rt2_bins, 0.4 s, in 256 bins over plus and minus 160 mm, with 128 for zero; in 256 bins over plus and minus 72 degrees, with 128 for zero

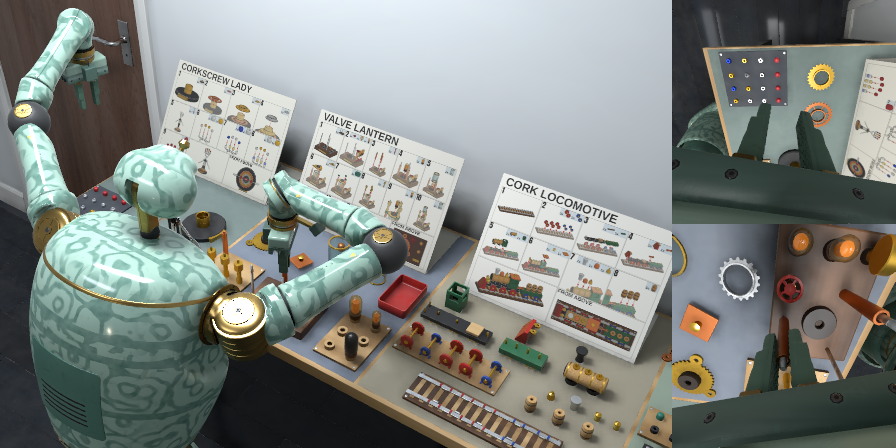R 449 -95 101, 0 0 -100, -91 -41 0, 12. L 516 579 284, -1 0 -100, 97 -26 -1, 28. Base. Camera -683 -953 1299, 67 43 -60, 55 -84 2

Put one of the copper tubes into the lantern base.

0 128 128 118 128 128 128 255 128 128 128 128 128 128 191 128 128 128
